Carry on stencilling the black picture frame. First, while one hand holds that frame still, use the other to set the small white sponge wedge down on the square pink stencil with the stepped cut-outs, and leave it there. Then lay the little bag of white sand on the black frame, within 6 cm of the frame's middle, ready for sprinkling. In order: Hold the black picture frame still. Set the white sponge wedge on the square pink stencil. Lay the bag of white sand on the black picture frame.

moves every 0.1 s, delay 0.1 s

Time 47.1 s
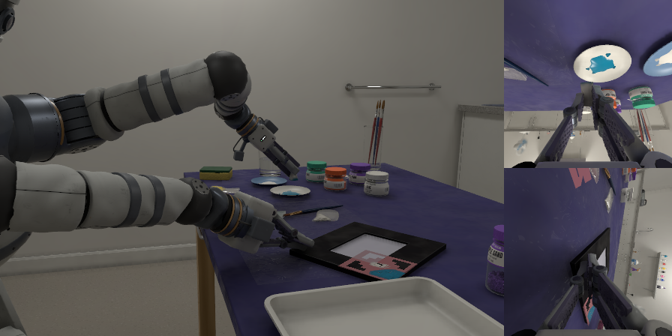C511 R518568433575545548538411524000e429527359 L525553529571570512484499599013e485496457

L512502450500521500500
L512504449499521500500
L512504449499520500500
L512504449499520500500
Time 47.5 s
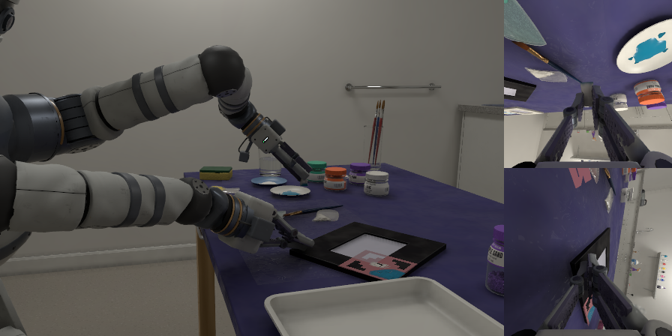C511 R518568433575545548538411524000e429527359 L530554508571570492512499599013e484495448

L512503449500521500500e497501481
L512503450500521500500e498505482
L512503450499521500500
L511504449499521500500
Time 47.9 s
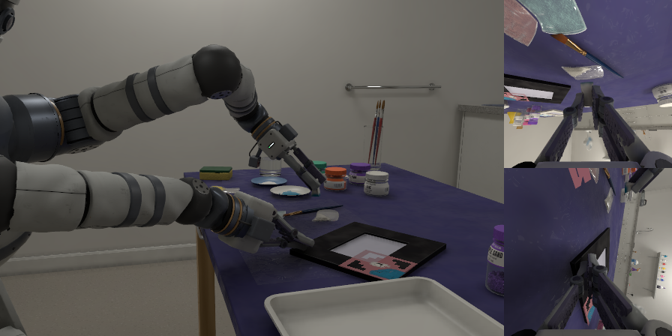C511 R518568433575545548538411524000e429527359 L534555488566570472540499592013e483496441

L511504449499521500500
L511503450500520501500
L511503450500520500500e496504484
L510503451500520500500e497508485
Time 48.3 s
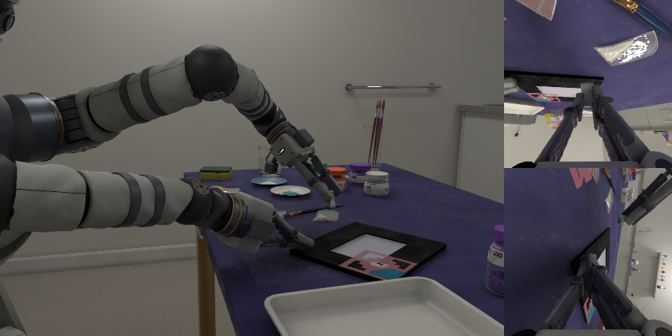C511 R518568433575545548538411524000e429527359 L538556467555570455564499577013e481497434

L511503452499520500500
R500502500 L511504451499520501500
L511502451499519500500
L510502450500519500500
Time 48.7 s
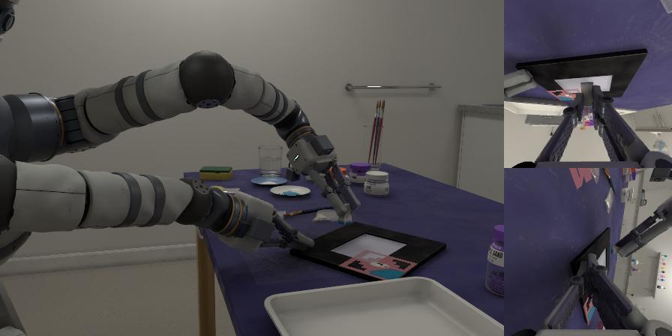C511 R518568433575545548538411524000e429527359 L542557447540570441583500556013e480499429

L511502451500519499500e500509493
L511503452500520499500e502513497
L510503454499519500500e503512500
L510501457499517500500e504511503
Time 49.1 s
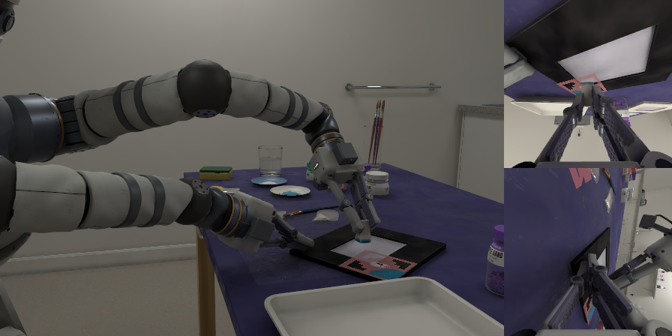C511 R519568433575545548538411524000e429527359 L546558427522570432595500531013e480503428

L507503467499513500500e504511504
L506501478499509499500e503505505
L503501489e502501503
Le500502499
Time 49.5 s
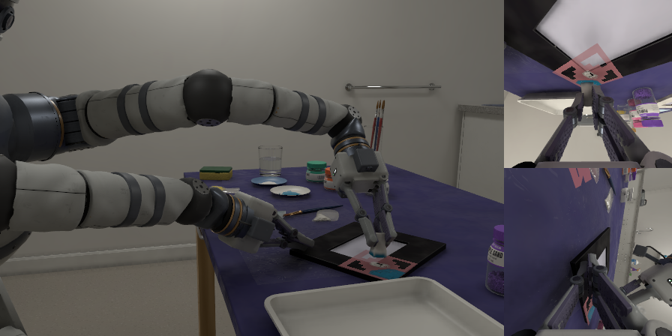C511 R518568433575545548538411524000e429527359 L548559416511570429599500517013e481506429

hold
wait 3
L501501501
hold
hold
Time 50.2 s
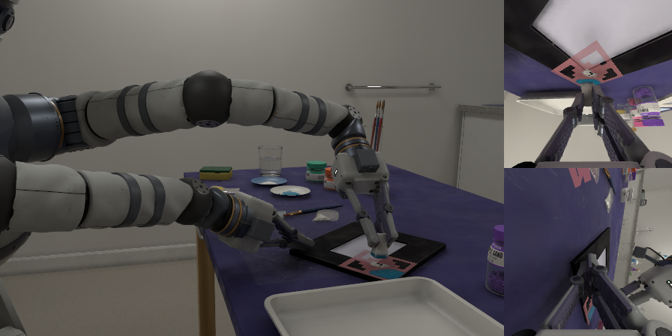C511 R518568433575545548538411524000e429527359 L549559416512570429599500517013e481507429

hold
L500505500
L500510500500501500500
L499513500
L499511500500501500531
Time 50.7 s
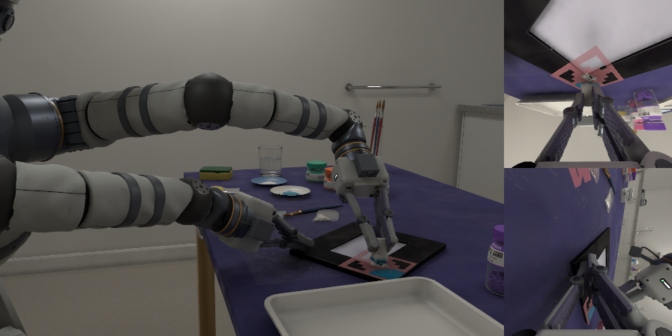C511 R518568433575545548538411524000e429527359 L548562416512570429599500516013e482508429

hold
L500502500
hold
hold
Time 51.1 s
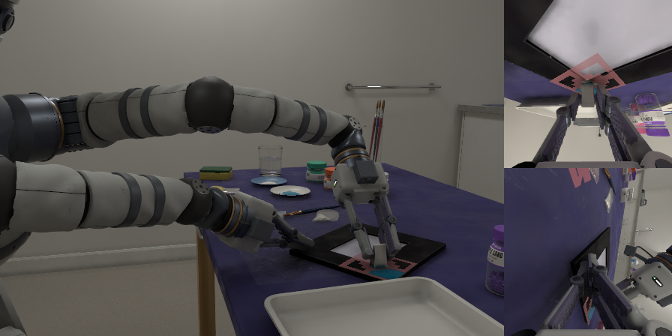C511 R518568433575545548538411524000e429527359 L548564416511570429599500516045e482509429

hold
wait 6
L499491507
L498482516500500500490
L496473528502501500500
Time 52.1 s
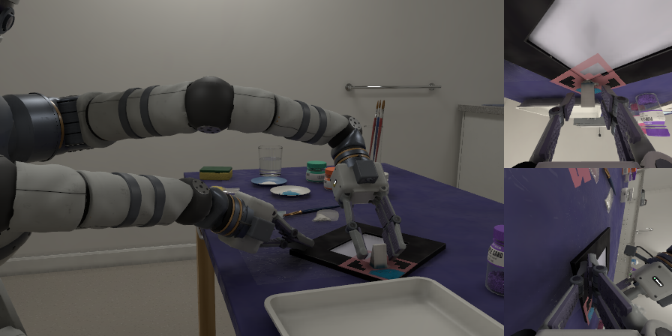C511 R518568433575545548538411524000e429527359 L548561418512570429599500516044e482506430

L495473537505502500500
L496480546510505500500e505483524
R500500500e501499501 L498491550514508500500e506486530
R497490498e500495493 L499498552517509500500
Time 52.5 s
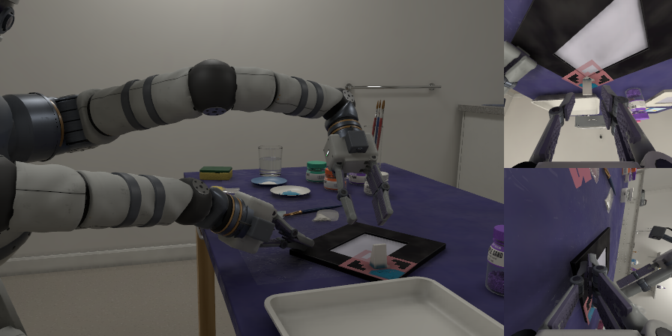C511 R518568433575545548538411524000e429527359 L546552434509576436599498511035e484500439

R492478495 L499501551517509500500
R483466488 L498500551518509500500
R474462483 L499503552518509500500
R467461477 L499505551518509499500
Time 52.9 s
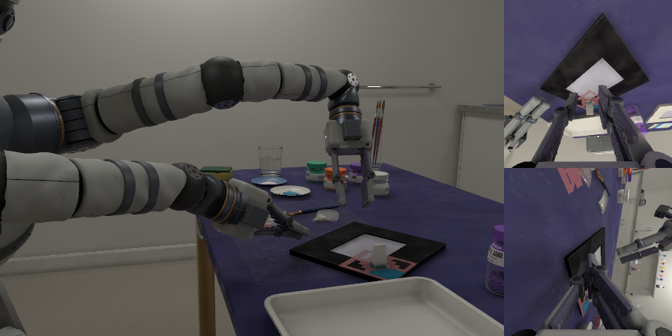C511 R513559430575546547539411524000e427520349 L546552455502589455600497498034e486501450

R464463476 L499506550518509499500
R463465476500499500500 L499507551518509499500
R466468478 L499508551518509499500
R474476483 L499508549517508499500e502512514
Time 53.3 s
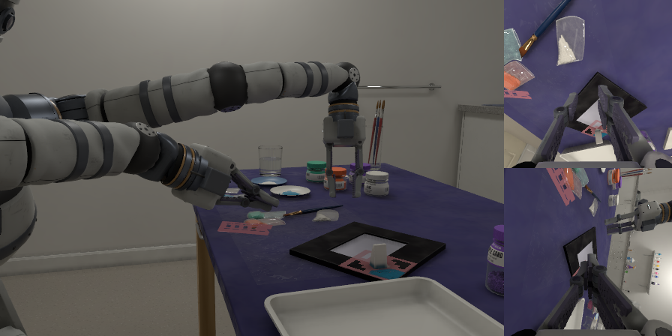C511 R499544420575545548538411524000e421511333 L546554476498598478599498484034e487503458

R482482488 L500507545516508500500
R490491494e494497490 L500506534513506500500
Re498499497 L500504523509504499500
L500502511505502499500
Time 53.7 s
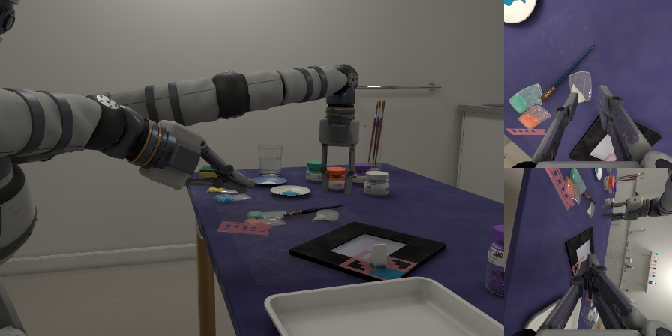C511 R492538416575545548538411524000e418508329 L545557492497600498597502474034e488507462

hold
L501501501
L501500500
L500500500
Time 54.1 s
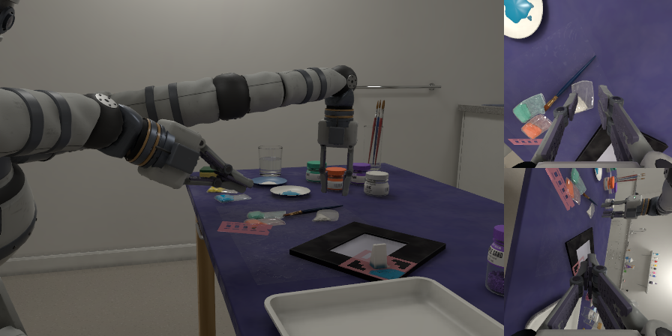C511 R492538416575545548538411524000e418507329 L546557494498600501596502473034e488507462

hold
hold
L499509500500499500500
L499518500500498500500
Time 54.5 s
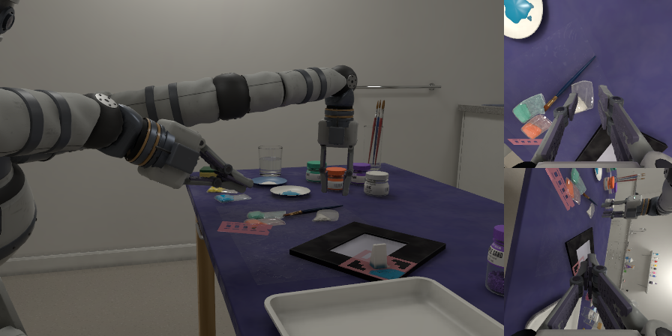C511 R492538416575545548538411524000e418507329 L546557494498600501596502473034e488507461

L498522499500497500500
L498521499500497500500
L499517499
L500513500500499500500
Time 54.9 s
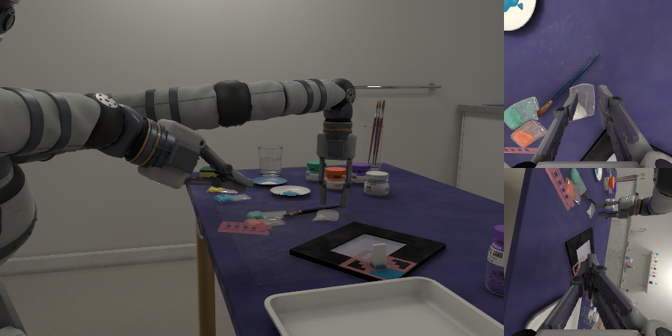C511 R492538416575545548538411524000e418507329 L545566494498600501597502477034e488511458

L500511500
L500509500
L500506500
hold
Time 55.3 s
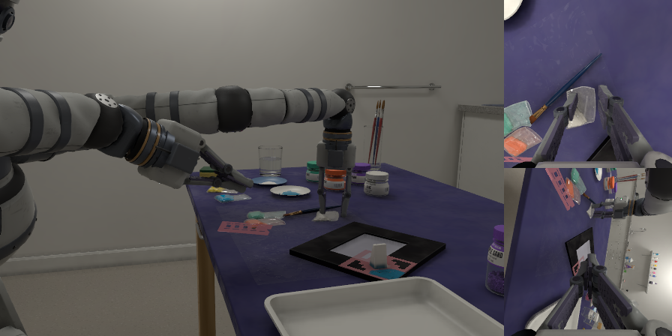C511 R492538416575545548538411524000e418507329 L545570494498600500597502478034e489512458

hold
hold
hold
hold
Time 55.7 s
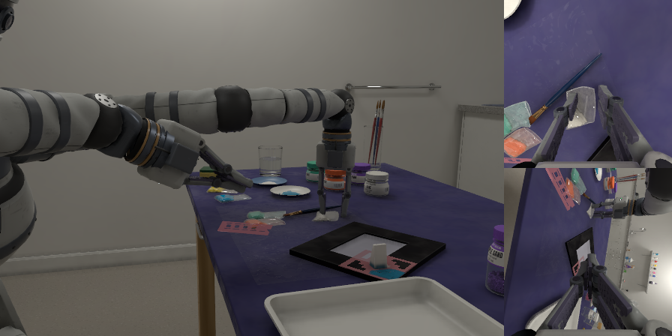C511 R492538416575545548538411524000e418507329 L545570494499600500597501478034e489512458

hold
hold
hold
hold
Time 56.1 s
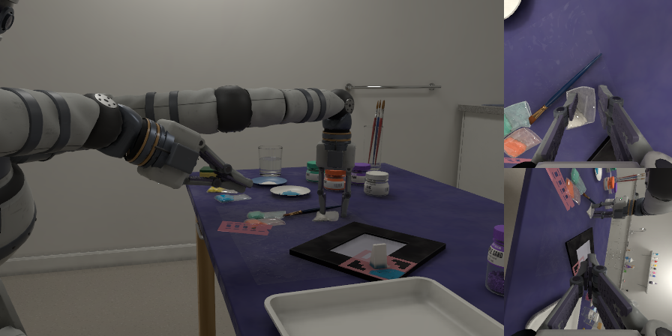C511 R492538416575545548538411524000e418507329 L545570494499600500597501478034e489512458

hold
hold
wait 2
L501502500500500501494
L503502500500500501489
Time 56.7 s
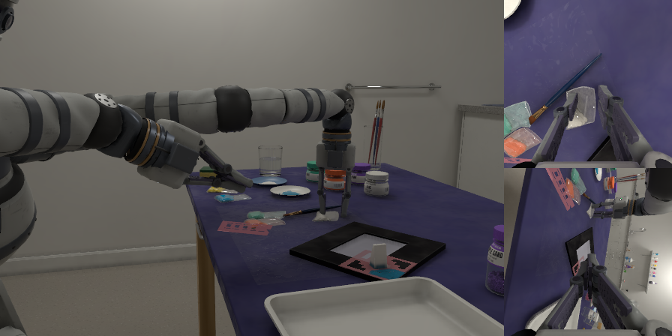C511 R492538416575545548538411524000e418507329 L545570494499600500597501478034e489512458

L504502500
L503502499500500501483
L503502499
L503502499500500501493
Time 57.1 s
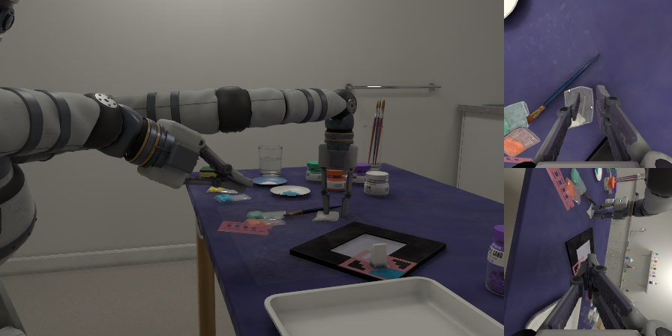C511 R492538416575545548538411524000e418507329 L546570494498600500597502478017e489513461

L503502499500500500500
L503502500500500499497
L504502499
hold
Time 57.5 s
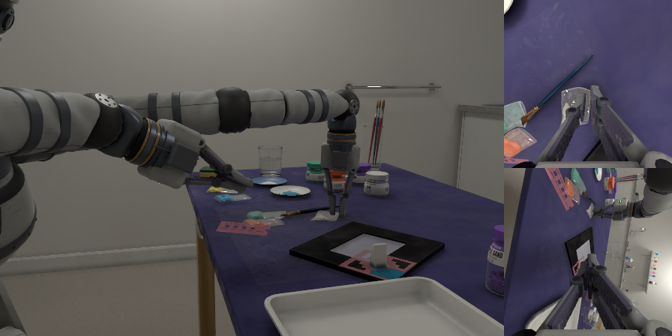C511 R492538416575545548538411524000e418507329 L548570493498600500597502478006e489513462

L502502500
hold
L501502500500500501495
hold
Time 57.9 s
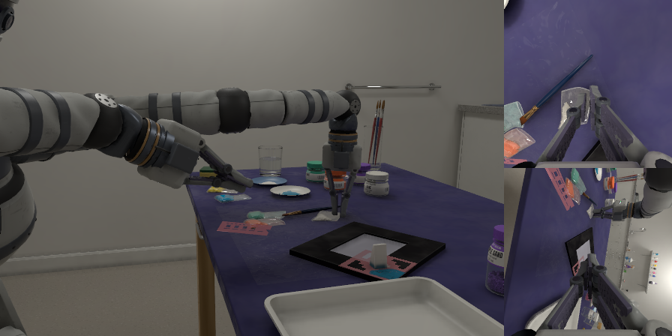C511 R492538416575545548538411524000e418507329 L548570493498600500597502478002e488514464

hold
hold
hold
L500500500
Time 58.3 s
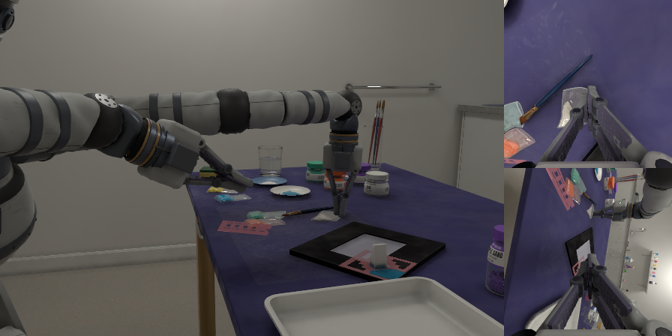C511 R492538416575545548538411524000e418507329 L548570493498600500597502478000e488514464

L500499500
hold
L499493500
L497485500
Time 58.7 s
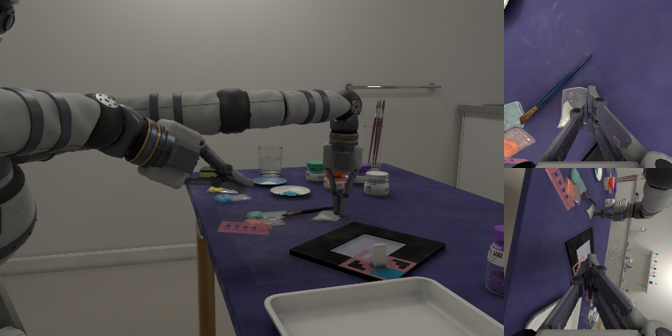C511 R492538416575545548538411524000e418507329 L548570493498600500597502478000e488513464

L495476499
L494470497
L493467498e497484490
L493467498e498484491
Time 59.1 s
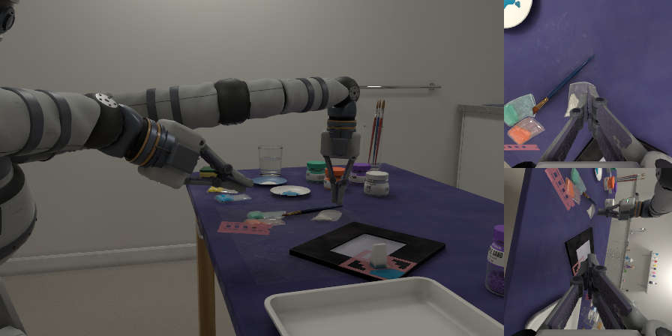C511 R492538416575545548538411524000e418508329 L546560492498600500597502478000e488506460

L493471498e497487495
L495475498500500500500
L496487500
hold
